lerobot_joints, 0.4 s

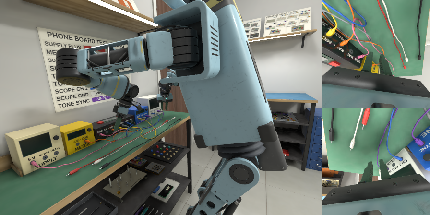R joints 112 48 -119 119 -124 80 -53, 454 -292 886, 30 -31 -90, 74 67 1, 20. L joints 105 31 -110 113 60 -89 135, 455 176 887, 29 31 -91, -74 68 0, 20. Torso joints 468. Base. Camera -157 659 1143, 54 -81 -22, -84 -54 -6
{"right_j1.pos": 111.6, "right_j2.pos": 48.3, "right_j3.pos": -119.0, "right_j4.pos": 119.2, "right_j5.pos": -124.5, "right_j6.pos": 79.8, "right_j7.pos": -52.6, "right_grip.pos": 18, "left_j1.pos": 104.9, "left_j2.pos": 30.5, "left_j3.pos": -109.7, "left_j4.pos": 113.0, "left_j5.pos": 60.1, "left_j6.pos": -89.2, "left_j7.pos": 135.3, "left_grip.pos": 18, "t1.pos": 467.6, "forward.pos": 0.0, "left.pos": 0.0, "turn_left.pos": 0.0}

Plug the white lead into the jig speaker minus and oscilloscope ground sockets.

{"right_j1.pos": 109.7, "right_j2.pos": 47.2, "right_j3.pos": -118.3, "right_j4.pos": 119.4, "right_j5.pos": -120.2, "right_j6.pos": 85.6, "right_j7.pos": -36.6, "right_grip.pos": 18, "left_j1.pos": 104.7, "left_j2.pos": 39.8, "left_j3.pos": -109.9, "left_j4.pos": 117.5, "left_j5.pos": 62.4, "left_j6.pos": -92.4, "left_j7.pos": 146.3, "left_grip.pos": 18, "t1.pos": 467.8, "forward.pos": 0.2, "left.pos": 0.0, "turn_left.pos": 0.0}
